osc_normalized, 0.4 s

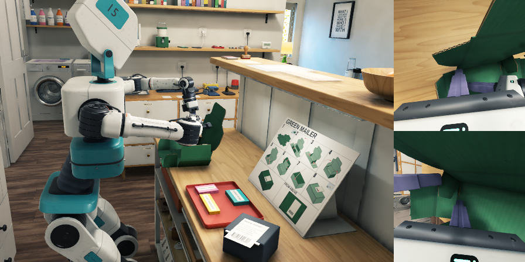R 437 251 817, 1 68 -73, 1 -73 -68, 0. L 503 278 884, 20 -21 -96, -4 -98 20, 0. Base. Camera 131 -1316 1400, 22 93 -29, 98 -22 3

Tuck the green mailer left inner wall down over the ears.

[0.000, 0.000, 0.000, 0.000, 0.000, 0.000, 1.00, 0.263, -0.002, -0.002, 0.008, 0.240, -0.009, 1.00, 0.000, 0.000, 0.000]
